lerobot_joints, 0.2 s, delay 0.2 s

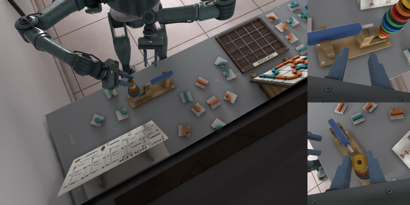R joints 107 49 -98 94 -50 58 -43, 511 -107 225, 12 69 -71, 99 -17 0, 27. L joints 104 21 -100 131 -128 84 102, 407 1 151, 68 -17 -71, -24 -97 1, 36. Torso joints 295. Base. Camera 897 -70 981, -34 5 -94, 21 98 -2
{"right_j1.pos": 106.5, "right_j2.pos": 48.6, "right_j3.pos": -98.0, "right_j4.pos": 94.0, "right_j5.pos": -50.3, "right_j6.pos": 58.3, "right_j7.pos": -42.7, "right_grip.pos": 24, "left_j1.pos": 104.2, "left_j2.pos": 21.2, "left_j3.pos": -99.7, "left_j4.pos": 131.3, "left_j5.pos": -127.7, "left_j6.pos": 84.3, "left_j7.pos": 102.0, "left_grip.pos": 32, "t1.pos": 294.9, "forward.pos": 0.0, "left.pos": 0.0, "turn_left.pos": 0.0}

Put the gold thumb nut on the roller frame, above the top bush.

{"right_j1.pos": 105.2, "right_j2.pos": 48.7, "right_j3.pos": -98.4, "right_j4.pos": 94.6, "right_j5.pos": -51.1, "right_j6.pos": 57.0, "right_j7.pos": -43.1, "right_grip.pos": 14, "left_j1.pos": 104.2, "left_j2.pos": 21.2, "left_j3.pos": -99.7, "left_j4.pos": 131.2, "left_j5.pos": -127.6, "left_j6.pos": 84.2, "left_j7.pos": 101.9, "left_grip.pos": 32, "t1.pos": 294.8, "forward.pos": -0.1, "left.pos": -0.1, "turn_left.pos": 0.0}
